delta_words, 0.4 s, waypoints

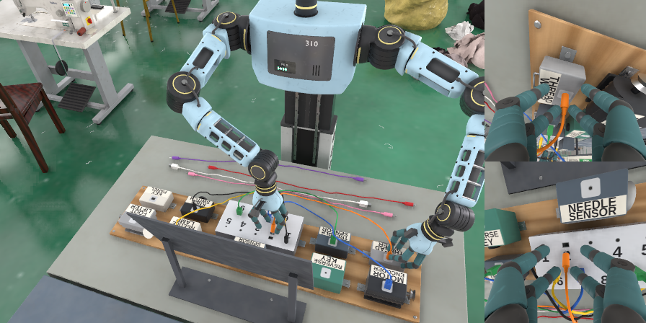R 16 962 698, 5 98 -16, -89 12 44, 43, tips 18 -30 131, 19 29 131, -19 15 131, -19 -15 131. L 380 1011 606, -43 90 8, -7 6 -100, 44, tips 19 30 131, 19 -30 131, -19 -14 130, -19 12 131. Base. Camera 1085, -5 70 71, 100 7 0

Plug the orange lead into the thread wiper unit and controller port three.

R down 6 away 1 tipaway 0 close 1i500500500m500500500r500500500 L down 1 away 1 close 1i500500500m500503502r500500499 B500500500
